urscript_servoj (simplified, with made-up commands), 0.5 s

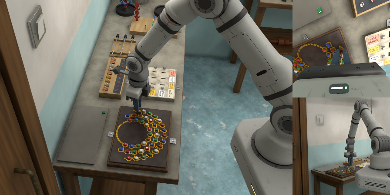R joints 39 43 108 0 30 -8, 456 -326 52, 0 0 -100, -52 -85 0, 11. Torso joints 562. Base. Camera 597 565 995, -14 -70 -70, -99 16 3
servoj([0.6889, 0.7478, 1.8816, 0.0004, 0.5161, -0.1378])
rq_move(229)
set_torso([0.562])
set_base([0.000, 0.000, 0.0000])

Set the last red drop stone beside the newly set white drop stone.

servoj([0.6890, 0.7745, 1.8766, 0.0008, 0.4946, -0.1391])
rq_move(255)
